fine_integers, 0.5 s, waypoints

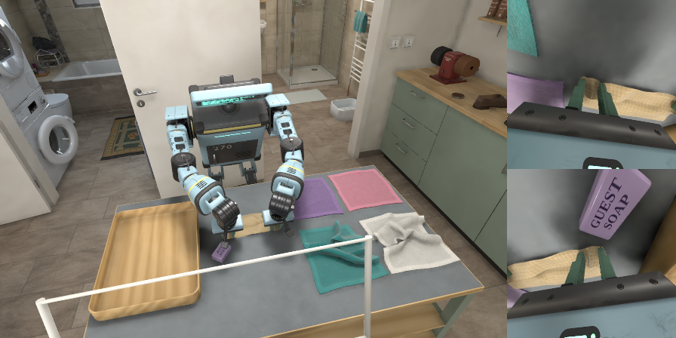R 614 -95 24, -36 0 -93, 0 -100 1, 24. L 616 95 23, -36 1 -93, -1 -100 -1, 24. Base. Camera 1389 -112 910, -79 13 -60, 20 98 -4
61419,-9540,2400,30849,-9,-5671,2439,61564,9523,2271,-30825,72,5714,2381,0,0,0

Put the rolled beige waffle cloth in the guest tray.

61914,-9609,3886,30880,-15,-5492,2578,62106,9584,3689,-30838,77,5647,2595,14,-11,0
